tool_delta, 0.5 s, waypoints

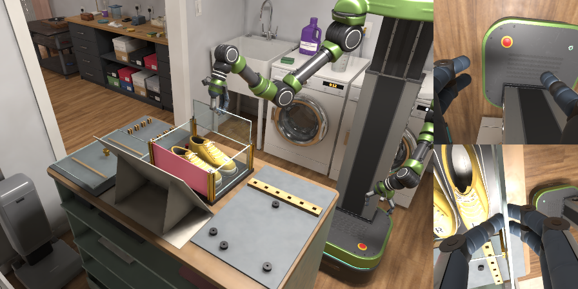R 14 649 1234, 9 99 10, 63 -14 76, 0, tips 0 -8 145, 12 7 146, -12 7 146. L 795 1162 1191, 1 100 0, -81 0 59, 83, tips 0 51 145, 12 -49 147, -12 -50 146. Base. Camera 1748, 0 55 83, 100 0 0

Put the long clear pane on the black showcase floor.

R501489577499500500501t500523487i500477488m500476487 L500500500500500500501t500500500i500500500m500500500 B501500500
